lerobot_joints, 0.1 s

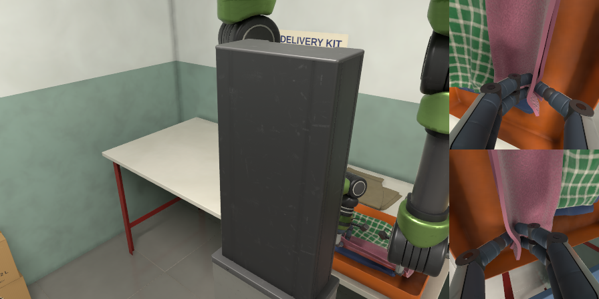R joints -10 -6 85 3 -98 10, 412 -167 868, 34 -1 -94, 94 -1 34, 0, tips 0 -21 144, 12 -5 143, -12 -4 144. L joints -30 1 77 9 -96 28, 414 37 869, 34 0 -94, -94 1 -34, 0, tips 0 21 143, 12 5 143, -12 5 144. Torso joints 843. Base. Camera -597 -294 1704, 68 60 -43, 65 -76 -2
{"right_j1.pos": -9.8, "right_j2.pos": -6.1, "right_j3.pos": 84.6, "right_j4.pos": 3.4, "right_j5.pos": -98.3, "right_j6.pos": 10.4, "right_grip.pos": 0, "right_thumb_x.pos": 0.0, "right_thumb_y.pos": -21.0, "right_thumb_z.pos": 143.7, "right_index_x.pos": 11.5, "right_index_y.pos": -4.8, "right_index_z.pos": 143.4, "right_middle_x.pos": -11.5, "right_middle_y.pos": -4.5, "right_middle_z.pos": 144.3, "left_j1.pos": -29.7, "left_j2.pos": 0.9, "left_j3.pos": 77.3, "left_j4.pos": 9.5, "left_j5.pos": -95.6, "left_j6.pos": 28.5, "left_grip.pos": 0, "left_thumb_x.pos": 0.0, "left_thumb_y.pos": 21.1, "left_thumb_z.pos": 143.0, "left_index_x.pos": 11.5, "left_index_y.pos": 4.8, "left_index_z.pos": 143.5, "left_middle_x.pos": -11.5, "left_middle_y.pos": 5.1, "left_middle_z.pos": 143.6, "t1.pos": 842.7, "forward.pos": 0.0, "left.pos": 0.0, "turn_left.pos": 0.0}

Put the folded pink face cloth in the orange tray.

{"right_j1.pos": -9.7, "right_j2.pos": -6.1, "right_j3.pos": 84.6, "right_j4.pos": 3.4, "right_j5.pos": -98.3, "right_j6.pos": 10.3, "right_grip.pos": 0, "right_thumb_x.pos": 0.0, "right_thumb_y.pos": -7.5, "right_thumb_z.pos": 140.2, "right_index_x.pos": 11.5, "right_index_y.pos": -1.8, "right_index_z.pos": 141.9, "right_middle_x.pos": -11.5, "right_middle_y.pos": -2.4, "right_middle_z.pos": 141.8, "left_j1.pos": -29.7, "left_j2.pos": 1.0, "left_j3.pos": 77.3, "left_j4.pos": 9.5, "left_j5.pos": -95.7, "left_j6.pos": 28.4, "left_grip.pos": 0, "left_thumb_x.pos": 0.0, "left_thumb_y.pos": 9.1, "left_thumb_z.pos": 140.5, "left_index_x.pos": 11.5, "left_index_y.pos": 1.8, "left_index_z.pos": 141.9, "left_middle_x.pos": -11.5, "left_middle_y.pos": 2.6, "left_middle_z.pos": 142.1, "t1.pos": 842.7, "forward.pos": 0.1, "left.pos": 0.1, "turn_left.pos": 0.0}
